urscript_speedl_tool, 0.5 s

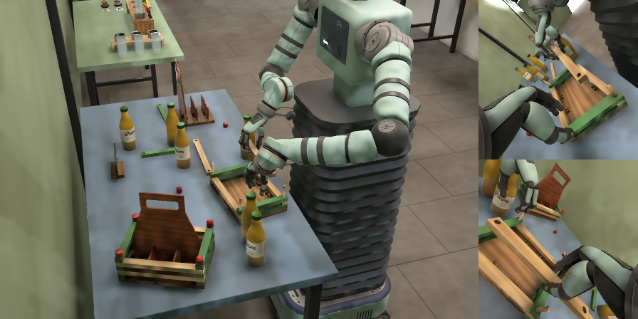R 36 881 1433, 0 100 0, -90 0 -43, 15, tips 14 24 104, 18 52 106, 3 52 104. L 45 895 1234, 0 100 0, 54 0 -84, 34, tips 13 -16 105, 18 -62 106, 4 -63 106. Base. Camera 1019, 0 54 84, 100 1 0

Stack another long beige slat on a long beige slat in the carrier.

speedl(in_tool([0.068, -0.034, 0.035, -0.01, 0.01, -0.03]), a=5) # right
rq_move(253) # right
set_thumb([0.000, 0.000, 0.000]) # right
set_index([0.000, 0.000, 0.000]) # right
set_middle([0.000, 0.000, 0.000]) # right
speedl(in_tool([0.000, 0.000, 0.000, 0.00, 0.00, 0.00]), a=5) # left
rq_move(146) # left
set_thumb([0.000, 0.000, 0.000]) # left
set_index([0.000, 0.000, 0.000]) # left
set_middle([0.000, 0.000, 0.000]) # left
set_base([0.000, 0.000, 0.000])
